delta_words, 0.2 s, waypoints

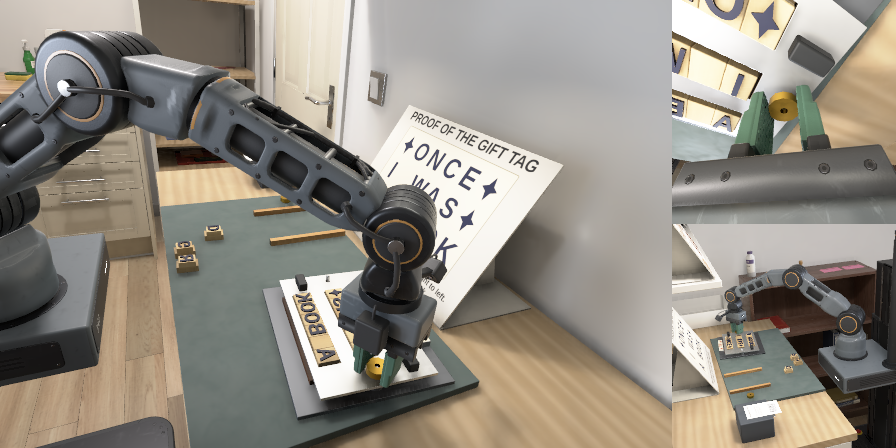R 80 368 363, 0 100 0, 85 0 -53, 25. Base. Camera 421, 4 45 89, 100 -8 0

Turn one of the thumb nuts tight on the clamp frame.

R right 0 cw 28 close 11 B500500500
